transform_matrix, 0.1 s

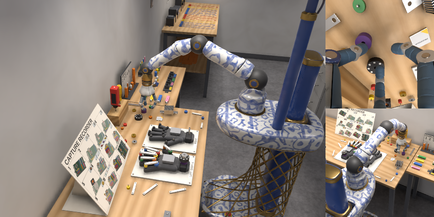R 642 -84 61, 0 1 -100, -53 85 1, 46, tips 0 -31 146, 27 15 146, -26 16 146. Base. Camera 294 1400 1013, 14 -83 -54, -98 -18 3
matrix: -0.848 -0.529 -0.003 0.642 -0.529 0.848 0.009 -0.084 -0.002 0.009 -1.000 0.061; gripper: 0.046; thumb: 0.000 -0.031 0.146; index: 0.027 0.015 0.146; middle: -0.026 0.016 0.146
base: 0.000 0.000 0.000

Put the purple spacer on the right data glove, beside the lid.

matrix: -0.898 -0.439 0.002 0.664 -0.439 0.898 0.004 -0.106 -0.004 0.003 -1.000 0.055; gripper: 0.045; index: 0.026 0.015 0.146; middle: -0.026 0.015 0.146
